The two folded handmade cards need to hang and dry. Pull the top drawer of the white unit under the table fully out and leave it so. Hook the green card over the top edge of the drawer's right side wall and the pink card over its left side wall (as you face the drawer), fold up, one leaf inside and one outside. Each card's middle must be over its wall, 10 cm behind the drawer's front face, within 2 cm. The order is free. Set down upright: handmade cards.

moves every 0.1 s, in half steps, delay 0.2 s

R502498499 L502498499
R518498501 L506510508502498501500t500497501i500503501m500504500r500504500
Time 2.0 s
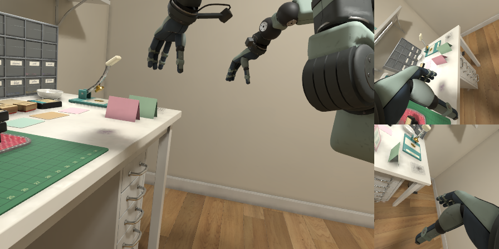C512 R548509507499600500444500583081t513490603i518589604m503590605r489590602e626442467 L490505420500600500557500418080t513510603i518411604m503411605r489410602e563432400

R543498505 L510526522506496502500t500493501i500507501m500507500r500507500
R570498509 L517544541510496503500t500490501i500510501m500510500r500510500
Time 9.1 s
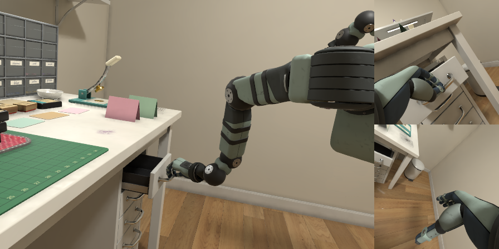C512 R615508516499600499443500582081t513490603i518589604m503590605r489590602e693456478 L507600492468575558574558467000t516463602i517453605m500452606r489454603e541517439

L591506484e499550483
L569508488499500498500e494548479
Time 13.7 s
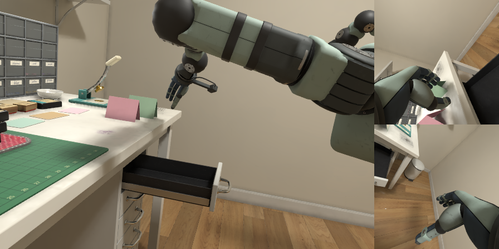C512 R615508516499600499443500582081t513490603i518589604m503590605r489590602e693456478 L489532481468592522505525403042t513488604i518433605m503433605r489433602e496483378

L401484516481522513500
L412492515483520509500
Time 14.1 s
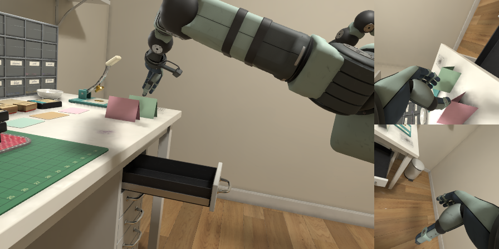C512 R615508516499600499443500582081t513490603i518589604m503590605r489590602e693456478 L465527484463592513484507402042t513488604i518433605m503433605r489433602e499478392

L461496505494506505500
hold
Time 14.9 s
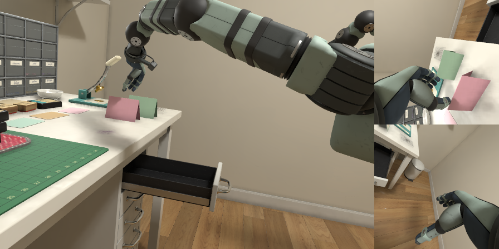C512 R615508516499600499443500582081t513490603i518589604m503590605r489590602e693456478 L454527486460591509476500403041t513488604i518433605m503433605r489433602e503478401

L500544487500494500500t500496500i500504500m500505500r500505500
L500544492t500497500i500504500m500505500r500505500
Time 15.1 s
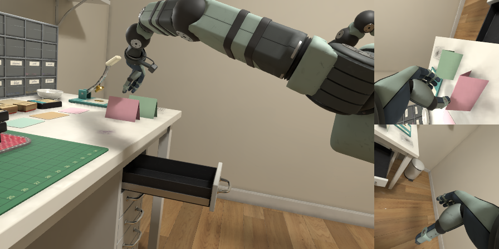C512 R615508516499600499443500582081t513490603i518589604m503590605r489590602e693456478 L454530484460591509479500402034t513484604i518437605m503437605r489437602e501480398

L501536496t500497500i500504500m500505500r500505500
L501524496t500496500i500504500m500505500r500505500
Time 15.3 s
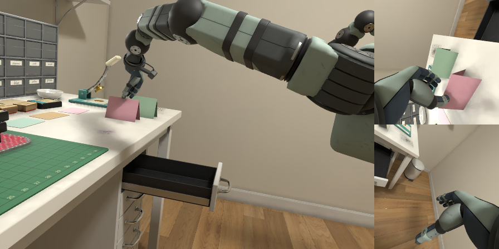C512 R615508516499600499443500582081t513490603i518589604m503590605r489590602e693456478 L454535483460591508480500402030t513482604i518439605m503440605r489440602e500482397

Li500504500m500505500r500505500
L502500499t500496500i500504500m500505500r500505500
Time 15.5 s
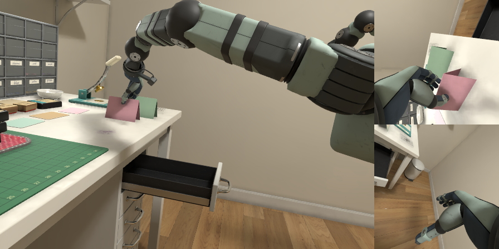C512 R615508516499600499443500582081t513490603i518589604m503590605r489590602e693456478 L454538483460591508481500402026t513481604i518441605m503443605r489442602e500483397

Lt500496500i500504500m500505500r500505500
Lt500496500i500504500m500505500r500505500
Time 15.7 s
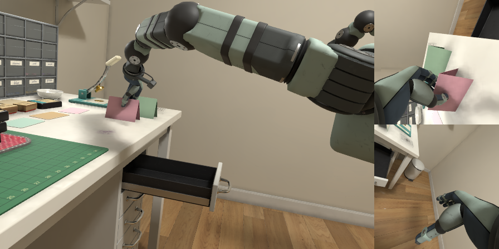C512 R615508516499600499443500582081t513490603i518589604m503590605r489590602e693456478 L453539483460591508481500402020t513478604i518444605m503447605r489446602e500484396

L501498498t500496500i500504500m500505500r500505500
Lt500501500i500504500m500501500r500505500
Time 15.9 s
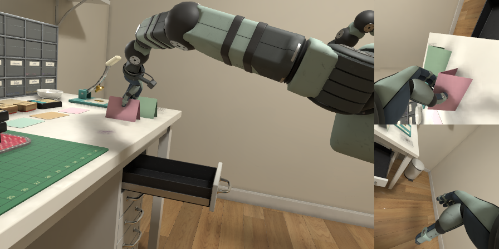C512 R615508516499600499443500582081t513490603i518589604m503590605r489590602e693456478 L454539483460591508481500402015t513476604i518446605m503450605r489449602e500484397

Lt500499500i499500500m500501500
Lt500494498i500501499m500502499
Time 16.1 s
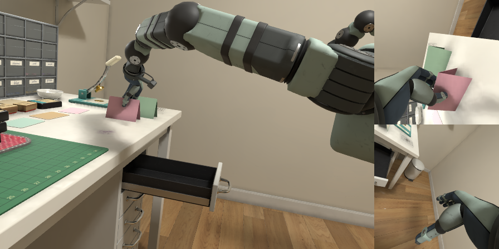C512 R615508516499600499443500582081t513490603i518589604m503590605r489590602e693456478 L454539483460591508481500402013t513475605i518448605m503451606r489452602e500483397

Lt500490498i500502499
Lt500492498
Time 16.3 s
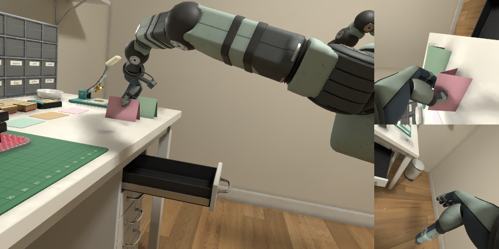C512 R615508516499600499443500582081t513490603i518589604m503590605r489590602e693456478 L454539483460591508481500402014t513476605i517448605m503451606r489454602e500483397

L503498497i500504499m500503498r500501500
hold
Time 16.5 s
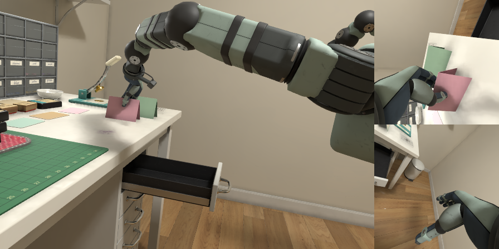C512 R615508516499600499443500582081t513490603i518589604m503590605r489590602e693456478 L454539483460591508481500402012t513474604i518448605m503451606r489454602e500483397

hold
L502496499m500503499
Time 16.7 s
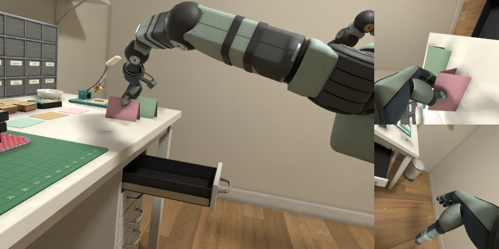C512 R615508516499600499443500582081t513490603i518589604m503590605r489590602e693456478 L454539483460591508481500402011t513474604i518448605m503451605r489455603e499483396

L505476497
L514454496
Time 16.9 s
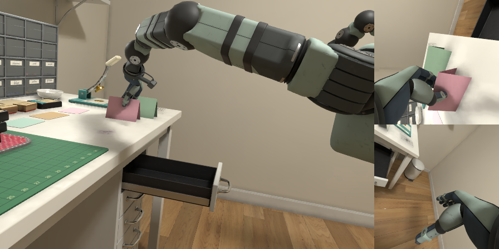C512 R615508516499600499443500582081t513490603i518589604m503590605r489590602e693456478 L454539483460591508481500402011t513474604i518448605m503451605r489455603e500483396

L546450487e496480474
L578464476
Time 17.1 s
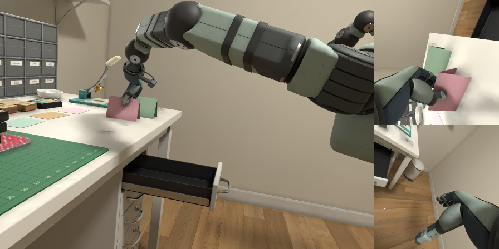C512 R615508516499600499443500582081t513490603i518589604m503590605r489590602e693456478 L454536483460591508481500402011t513474604i518448605m503451605r489455603e500481395

L597482469501502498500
L606494468
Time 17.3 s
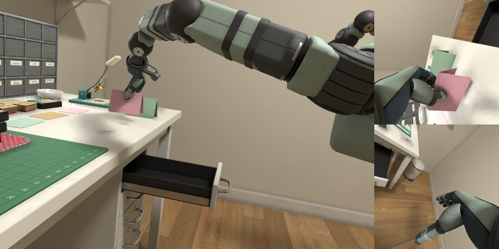C512 R615508516499600499443500582081t513490603i518589604m503590605r489590602e693456478 L460531482459591508480500402011t513474604i518448605m503451605r489455603e499479390

L611500467
L612502468498502499500
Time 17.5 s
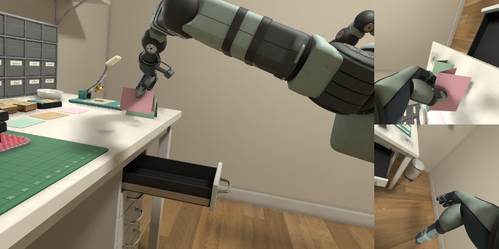C512 R615508516499600499443500582081t513490603i518589604m503590605r489590602e693456478 L471530479460591509480501402011t513474604i518448605m503452605r489455603e498478384

L610508469
L608516468
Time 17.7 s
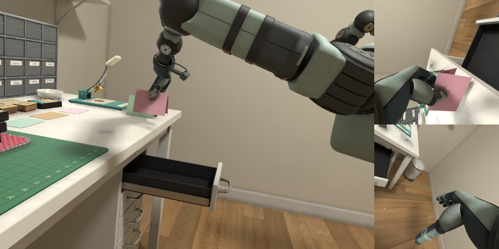C512 R615508516499600499443500582081t513490603i518589604m503590605r489590602e693456478 L479530476460591509480501402011t513474604i518448605m503452605r489455603e497478381

L601534470e498508501
L590554473499502498500
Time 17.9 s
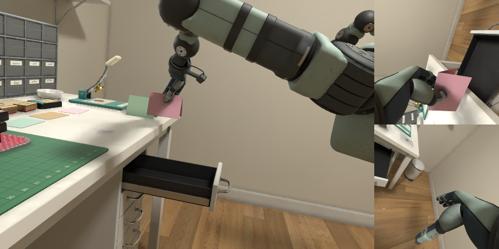C512 R615508516499600499443500582081t513490603i518589604m503590605r489590602e693456478 L494531473460591509479500402011t513474604i518448605m503452605r489455603e497476379

L572578478
L551592482
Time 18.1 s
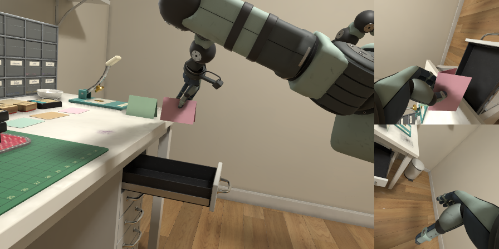C512 R615508516499600499443500582081t513490603i518589604m503590605r489590602e693456478 L504535470460591509479500402011t513474604i518448605m503452605r489455603e497478380

L533602489
L516604495
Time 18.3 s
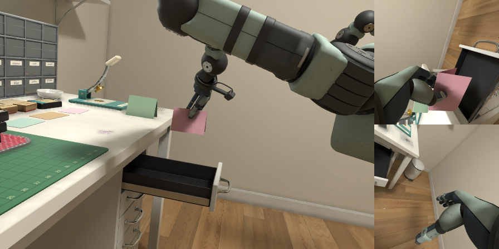C512 R615508516499600499443500582081t513490603i518589604m503590605r489590602e693456478 L510541468460591509478500402011t513474604i518448605m503452605r489455603e497479381

L507596498e492560512
L501582498
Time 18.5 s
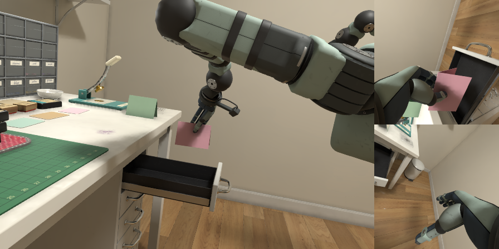C512 R615508516499600499443500582081t513490603i518589604m503590605r489590602e693456478 L514555467460591509478500402011t513474604i518448605m503452605r489455603e496486384

L501566498502500499500
L501548498
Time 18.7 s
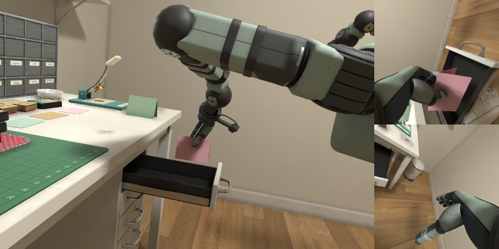C512 R615508516499600499443500582081t513490603i518589604m503590605r489590602e693456478 L514563467460591508478499402011t513474604i518448605m503452605r489455603e495490385

L501528498
hold
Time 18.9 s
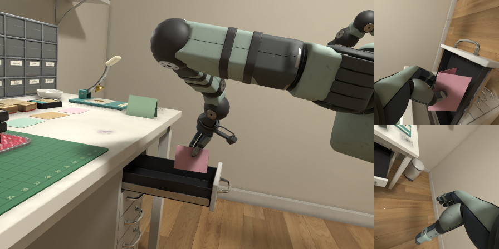C512 R615508516499600499443500582081t513490603i518589604m503590605r489590602e693456478 L514572467460591509478500402011t513474604i518448605m503452605r489455603e495496386

hold
hold
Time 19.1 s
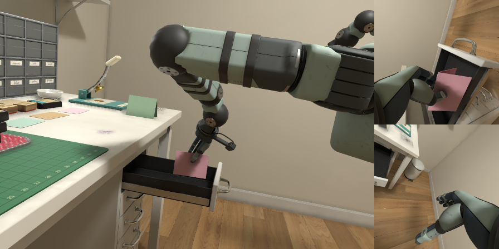C512 R615508516499600499443500582081t513490603i518589604m503590605r489590602e693456478 L514574467460591509478500402011t513474604i518448605m503452605r489455603e495497386

hold
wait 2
L500496500
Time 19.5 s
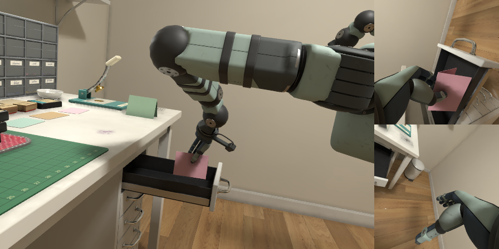C512 R615508516499600499443500582081t513490603i518589604m503590605r489590602e693456478 L514574467460591509478500402011t513474604i518448605m503452605r489455603e495497386

hold
hold
hold
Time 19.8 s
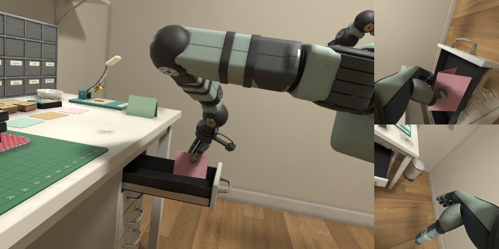C512 R615508516499600499443500582081t513490603i518589604m503590605r489590602e693456478 L514574467460591509478500402011t513474604i518448605m503452605r489455603e495496386

L493520496495502503500
L487542496493504504500
L487558496493504502500
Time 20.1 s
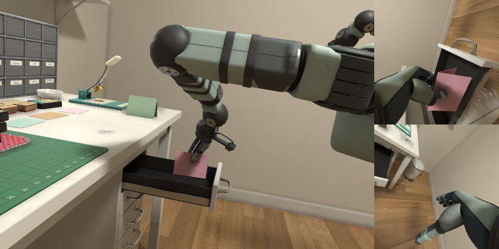C512 R615508516499600499443500582081t513490603i518589604m503590605r489590602e693456478 L514574467460591509478500402011t513474604i518448605m503452605r489455603e495497386

L490564497496504501500
L497562497498502501500
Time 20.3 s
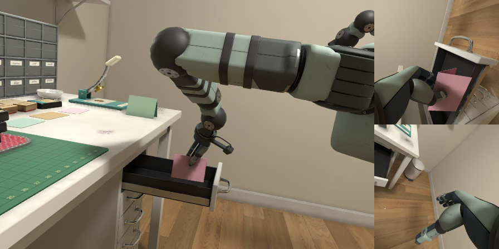C512 R615508516499600499443500582081t513490603i518589604m503590605r489590602e693456478 L512580467459591506476496403011t513474604i518448605m503452605r489455603e495499388

L501556498
L501544498e504532507
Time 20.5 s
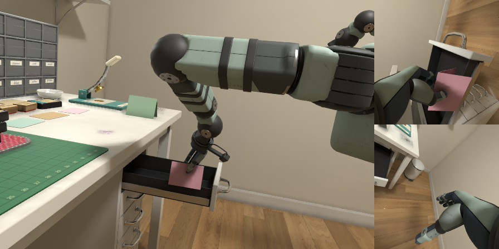C512 R615508516499600499443500582081t513490603i518589604m503590605r489590602e693456478 L511587467459591505475494403011t513474604i518448605m503452605r489455603e495502389

L501532498
L501516498
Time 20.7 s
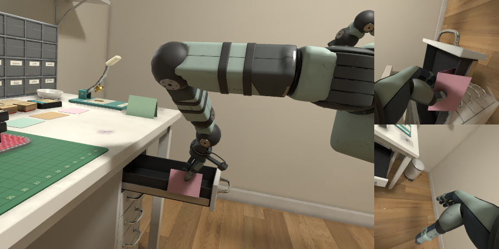C512 R615508516499600499443500582081t513490603i518589604m503590605r489590602e693456478 L511593467459591505475494403011t513474604i518448605m503452605r489455603e496506390

L500504500
hold
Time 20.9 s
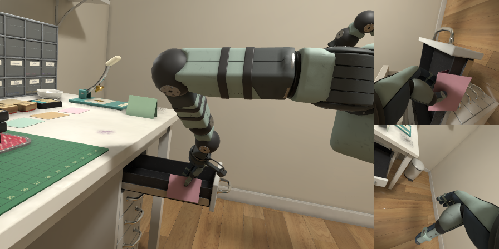C512 R615508516499600499443500582081t513490603i518589604m503590605r489590602e693456478 L511596466459591505475494403011t513474604i518448605m503452605r489455603e496507390

hold
L501500498t500497500i500502500m500501500
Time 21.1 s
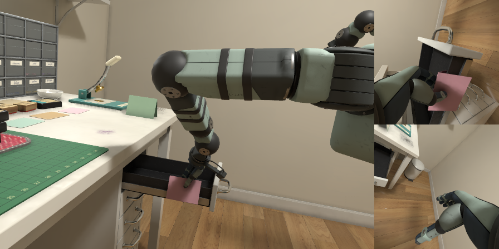C512 R615508516499600499443500582081t513490603i518589604m503590605r489590602e693456478 L511596467459591505475494403011t513474604i518448605m503452605r489455603e496507390

L501502498t499500500i500501500m500501500
Lt500501500i500499500m500499500r500499500
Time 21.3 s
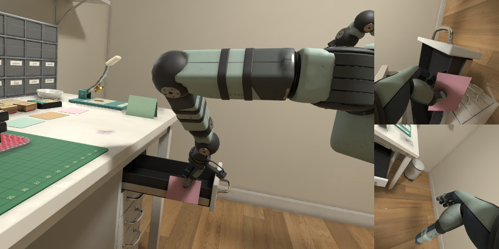C512 R615508516499600499443500582081t513490603i518589604m503590605r489590602e693456478 L511596467459591505475494403012t513474605i518448605m503451605r489455603e496507390

hold
L500494500i500498500m500498500r500498500
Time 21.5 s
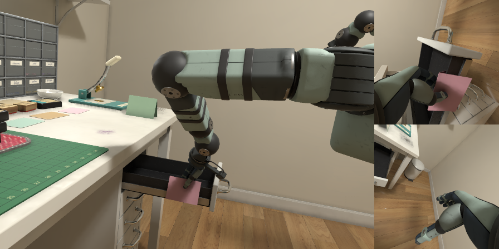C512 R615508516499600499443500582081t513490603i518589604m503590605r489590602e693456478 L511597467459591505475494403013t513476605i518448605m503451606r489455603e496508390

L500486500t500501500i500498500r500498500
L501466498t500505500i500495500m500495500r500494500
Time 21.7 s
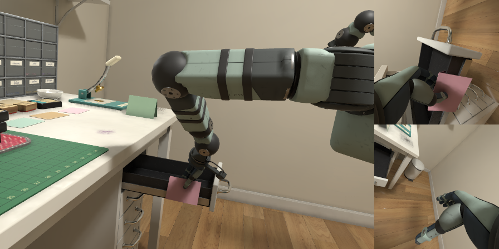C512 R615508516499600499443500582081t513490603i518589604m503590605r489590602e693456478 L511596467459591505475494403014t513476605i518447605m503450606r489454603e496507390

L501446498t500508500i500492500m500489500r500492499
L501420498t500510500i500489500m500487500r500488500
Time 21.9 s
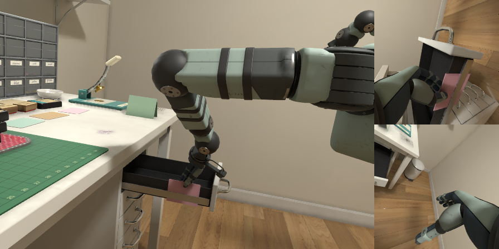C512 R615508516499600499443500582081t513490603i518589604m503590605r489590602e693456478 L511594467459591505475494403018t513477605i518445605m503448606r489452602e496506390

L501400498t500509500i500491500m500489500r500485500e495448482
L501390498501500502500t500505500e498444480
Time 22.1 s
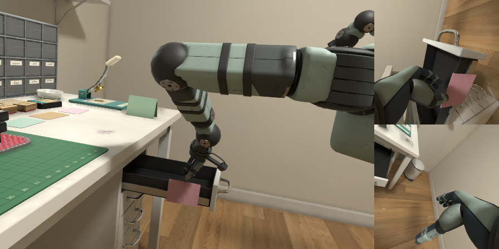C512 R615508516499600499443500582081t513490603i518589604m503590605r489590602e693456478 L511586467459591506475495403031t513483605i518439605m503440606r489445602e495501388

L499386498503498503500r500493500e500444479
L501386498503498503500e503442482
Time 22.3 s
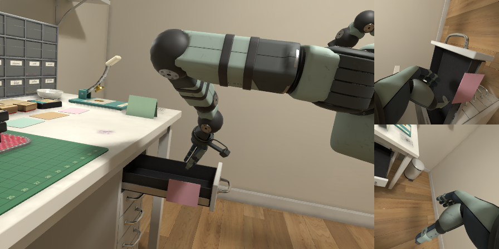C512 R615508516499600499443500582081t513490603i518589604m503590605r489590602e693456478 L511577467459591506475495403039t513487605i518434605m503435606r489437602e495498387

L498386499503498503500m501499500e507444485
L494386506503500503500
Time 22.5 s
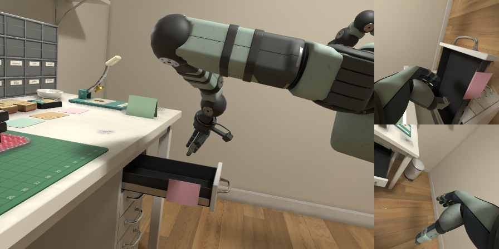C512 R615508516499600499443500582081t513490603i518589604m503590605r489590602e693456478 L511562466457590507476497403042t513488605i518433605m503434606r489433602e495489383

L486388512503500503500
L469398526503498503500
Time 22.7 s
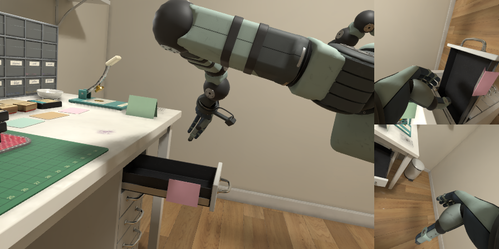C512 R615508516499600499443500582081t513490603i518589604m503590605r489590602e693456478 L511552467457590509476498403042t513488605i518433605m503433606r489433602e495486382

L454408540503498503500
L439426555505500504500
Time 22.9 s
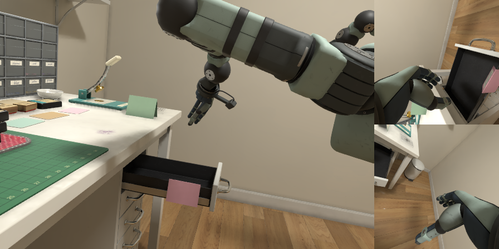C512 R615508516499600499443500582081t513490603i518589604m503590605r489590602e693456478 L508538469456589510476499403042t513488605i518433605m504433606r489433602e497478381

L426448565505500504500e508494534
L418470571505500504500e509504547
